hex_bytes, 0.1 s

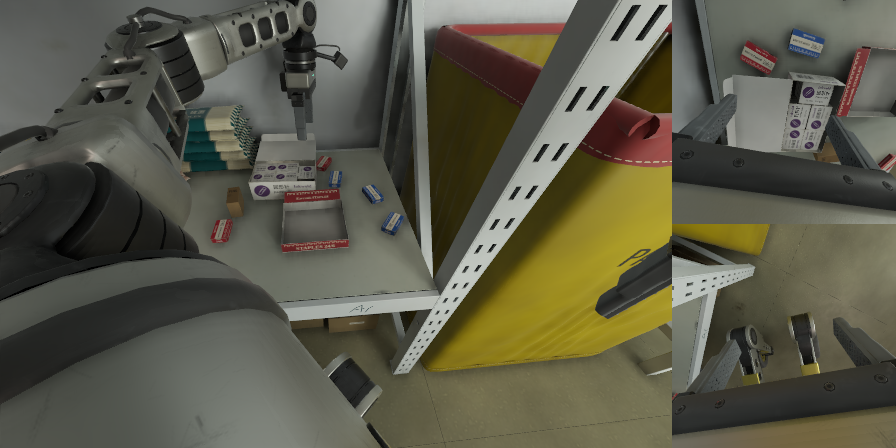R 271 193 55, 0 100 0, 69 0 -73, 110. L -74 271 596, 0 100 -9, -5 -9 -99, 105. Base. Head 47 46. Camera 921, 0 72 70, 100 0 0

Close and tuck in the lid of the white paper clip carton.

80080080080080080000070A79683A7F08097D1000800800800800800
